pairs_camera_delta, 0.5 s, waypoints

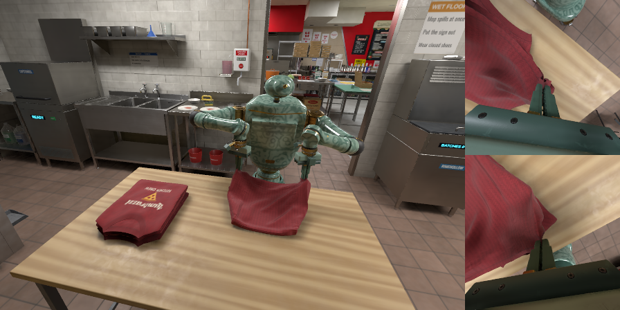R 33 63 1083, -1 92 40, -85 -22 47, 3. L 348 102 1014, -2 92 40, 99 -5 16, 4. Base. Camera 1467, 2 -90 -43

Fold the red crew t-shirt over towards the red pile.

R: position x=-19 y=-28 z=-80 rotation rx=-2.9 ry=+4.2 rz=+2.5 grip=-1 | L: position x=+1 y=-28 z=-80 rotation rx=-2.9 ry=-4.9 rz=-1.3 grip=-1 | base forward=+0 left=+0 turn_left=-0.1
